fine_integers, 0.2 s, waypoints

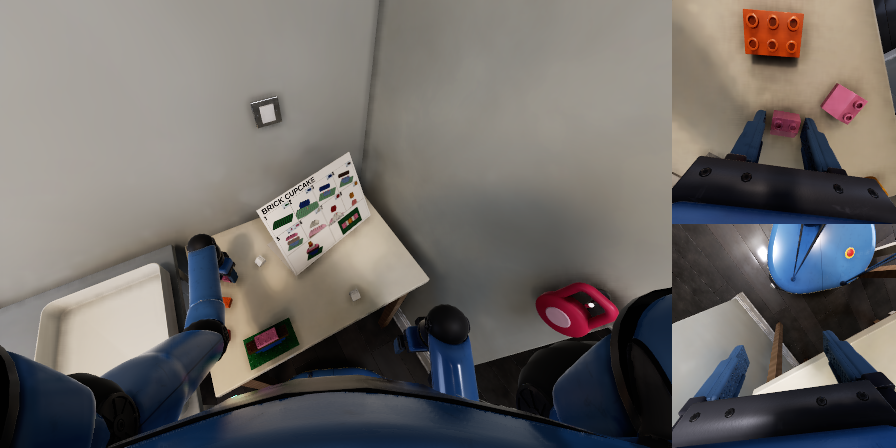R 216 -224 169, 0 0 -100, 0 100 0, 94. L 513 375 18, 0 0 -100, 26 97 0, 46. Base. Camera 103 -4 904, 58 -3 -82, -6 -100 0
21576,-22445,16876,-2,-31411,1,9400,51304,37533,1776,-4131,-31101,23,4560,0,0,0

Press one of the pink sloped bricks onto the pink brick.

21567,-22441,16875,-2,-31412,1,9400,51359,37602,1621,-4137,-31122,10,4560,12,1,-1
